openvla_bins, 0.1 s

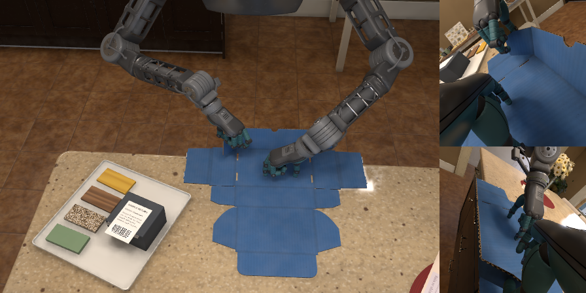R 45 -6 1491, 8 71 70, 79 38 -48, 30, tips 15 16 107, 16 78 107, 6 43 74, -10 40 66. L 185 82 1461, 2 68 73, 100 3 -6, 51, tips 15 -2 124, 15 -92 125, 6 -44 74, -10 -41 66. Base. Camera 1150, -2 -68 -74

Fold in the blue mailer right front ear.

139 125 128 128 118 118 78 128 128 128 128 128 128 128 128 128 128 128 128 128 128 128 128 128 128 92 128 128 128 128 129 128 128 128 128 128 128 128 128 128 128
